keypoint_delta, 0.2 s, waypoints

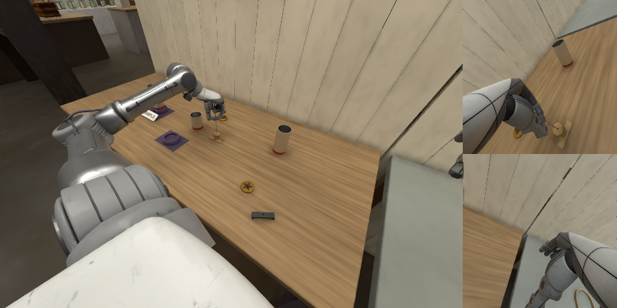R 406 211 218, 0 100 0, 80 0 60, 104, tips 9 -10 133, 25 112 135, 7 113 135, -11 113 131. L -69 429 656, 3 100 3, -94 4 -33, 0, tips 18 -43 122, 20 -56 124, 7 -48 75, -11 -44 66. Base. Camera 543, 0 70 71, 100 0 0

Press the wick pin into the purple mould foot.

R500500500 L500484501500501499500501499t501488495i502510495m500500497r500499497
